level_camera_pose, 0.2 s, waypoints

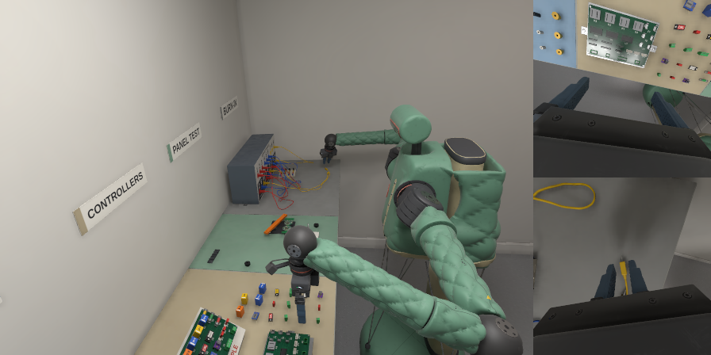R 341 925 2289, -11 90 41, 96 0 27, 24. L 37 731 750, 0 100 0, 21 0 98, 110. Base. Camera 987, -4 40 91, 100 10 0
R585731822489590541596500527024 L509683438500600500521500598110 B500500500

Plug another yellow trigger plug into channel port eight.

R585734822490590541597500524024
